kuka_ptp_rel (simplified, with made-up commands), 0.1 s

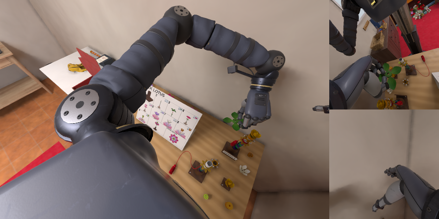R joints 55 22 -47 128 -5 -104 95, 568 -87 580, 71 33 -62, 65 -64 41, 96, tips 15 -12 123, 21 106 124, 4 106 125, -13 107 122, -28 104 102. L joints 100 26 -111 83 -37 76 81, 466 58 399, -3 -6 -100, 78 62 -6, 0, tips 18 -35 105, 19 -57 108, 6 -44 67, -10 -41 59, -21 -41 54. Torso joints 917. Base. Head 52 55. Camera 94 56 817, 35 45 -82, 79 -61 0

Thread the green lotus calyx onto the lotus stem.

R: PTP_REL {A1 0.03, A2 -0.05, A3 -0.04, A4 0.03, A5 -0.04, A6 -0.08, A7 0.00}
L: PTP_REL {A1 0.03, A2 0.07, A3 0.00, A4 0.11, A5 -0.01, A6 -0.03, A7 0.01}
L: GRIP(0.2)
SET_base({forward 0.0, left 0.0, turn_left 1.07})
